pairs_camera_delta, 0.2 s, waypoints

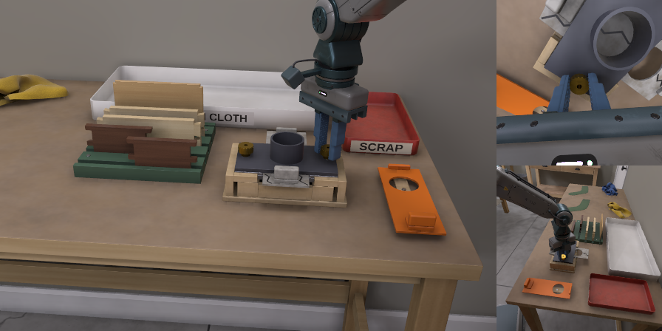R 136 -29 950, -2 88 48, -61 -39 69, 24. Camera 496, 2 -88 -47

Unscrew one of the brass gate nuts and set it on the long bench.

position x=-1 y=+0 z=+1 rotation rx=+0.6 ry=-26.0 rz=-13.9 grip=-10
